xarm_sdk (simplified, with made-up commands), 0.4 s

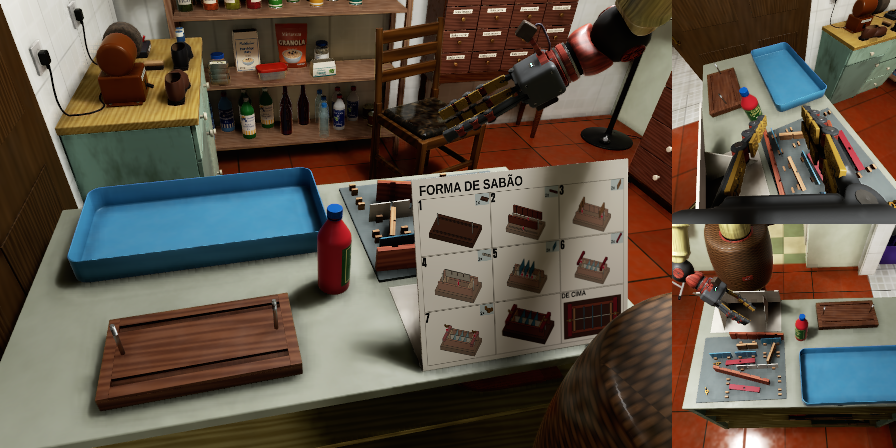R 602 -38 299, 45 66 -60, 82 -57 -2, 56. Base. Camera -14 502 678, 71 -35 -61, -44 -90 1
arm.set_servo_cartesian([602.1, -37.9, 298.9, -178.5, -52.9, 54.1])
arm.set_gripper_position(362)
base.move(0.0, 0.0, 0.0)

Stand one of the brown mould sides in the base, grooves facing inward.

arm.set_servo_cartesian([673.2, -79.6, 243.7, -178.8, -47.6, 56.2])
arm.set_gripper_position(163)
base.move(0.1, -0.1, 0.0)
